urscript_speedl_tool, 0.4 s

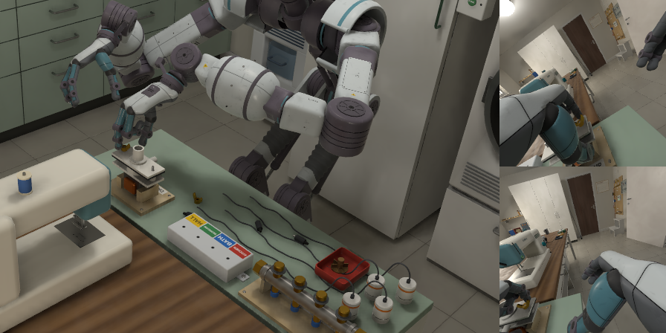R -313 1048 1847, 29 71 -64, -91 0 -40, 91, tips 21 2 153, 30 113 155, 6 113 155. L -196 1089 1702, -18 97 -19, 66 26 70, 38, tips 21 -18 153, 21 -99 155, 9 -54 92. Base. Camera 1211, 6 55 83, 99 -10 0

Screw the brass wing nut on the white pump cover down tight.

speedl(in_tool([0.000, 0.000, 0.000, 0.00, 0.00, 0.00]), a=5) # right
rq_move(61) # right
set_thumb([0.000, 0.000, 0.000]) # right
set_index([0.000, 0.000, 0.000]) # right
set_middle([0.000, 0.000, 0.000]) # right
speedl(in_tool([-0.003, 0.067, -0.017, 0.00, 0.00, 0.00]), a=5) # left
rq_move(174) # left
set_thumb([0.000, 0.000, 0.000]) # left
set_index([0.001, 0.005, 0.000]) # left
set_middle([0.000, 0.000, 0.000]) # left
set_base([0.000, 0.000, 0.000])
